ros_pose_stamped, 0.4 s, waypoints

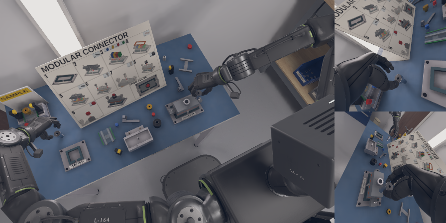R 394 -43 997, 0 1 -100, 48 88 1, 17, tips 13 25 104, 20 54 105, 5 56 105, -8 35 47, -18 35 43. L 514 516 926, 0 0 -100, -73 69 0, 30, tips 13 -18 104, 20 -61 105, 5 -61 105, -8 -34 56, -18 -33 50. Base. Camera 151 245 1711, 30 -19 -94, -44 -90 4
right_pose: {position: {x: 0.3936, y: -0.0427, z: 0.9967}, orientation: {x: -0.248, y: -0.969, z: -0.003, w: 0.000}}
right_gripper: {position: 0.0175}
right_thumb: {thumb_x: 0.0128, thumb_y: 0.0247, thumb_z: 0.1042}
right_index: {index_x: 0.0198, index_y: 0.0540, index_z: 0.1050}
right_middle: {middle_x: 0.0048, middle_y: 0.0557, middle_z: 0.1051}
right_ring: {ring_x: -0.0081, ring_y: 0.0354, ring_z: 0.0471}
right_little: {little_x: -0.0183, little_y: 0.0348, little_z: 0.0427}
left_pose: {position: {x: 0.5144, y: 0.5156, z: 0.9261}, orientation: {x: 0.395, y: -0.919, z: 0.002, w: 0.000}}
left_gripper: {position: 0.0297}
left_thumb: {thumb_x: 0.0128, thumb_y: -0.0184, thumb_z: 0.1041}
left_index: {index_x: 0.0197, index_y: -0.0608, index_z: 0.1054}
left_middle: {middle_x: 0.0049, middle_y: -0.0608, middle_z: 0.1052}
left_ring: {ring_x: -0.0080, ring_y: -0.0342, ring_z: 0.0557}
left_little: {little_x: -0.0178, little_y: -0.0330, little_z: 0.0505}
base: {forward: 0.0000, left: 0.0000, turn_left: 0.000}

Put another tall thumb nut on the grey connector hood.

right_pose: {position: {x: 0.4047, y: -0.0727, z: 0.9614}, orientation: {x: -0.265, y: -0.964, z: 0.002, w: 0.000}}
right_gripper: {position: 0.0026}
right_thumb: {thumb_x: 0.0131, thumb_y: 0.0375, thumb_z: 0.1004}
right_index: {index_x: 0.0189, index_y: 0.0487, index_z: 0.1033}
right_middle: {middle_x: 0.0051, middle_y: 0.0493, middle_z: 0.1028}
right_ring: {ring_x: -0.0082, ring_y: 0.0347, ring_z: 0.0477}
right_little: {little_x: -0.0178, little_y: 0.0341, little_z: 0.0433}
left_pose: {position: {x: 0.5147, y: 0.5158, z: 0.9260}, orientation: {x: 0.395, y: -0.919, z: 0.002, w: 0.000}}
left_gripper: {position: 0.0294}
left_thumb: {thumb_x: 0.0128, thumb_y: -0.0187, thumb_z: 0.1038}
left_index: {index_x: 0.0197, index_y: -0.0605, index_z: 0.1054}
left_middle: {middle_x: 0.0054, middle_y: -0.0602, middle_z: 0.1048}
left_ring: {ring_x: -0.0081, ring_y: -0.0342, ring_z: 0.0549}
left_little: {little_x: -0.0176, little_y: -0.0331, little_z: 0.0497}
base: {forward: 0.0001, left: -0.0001, turn_left: 0.000}
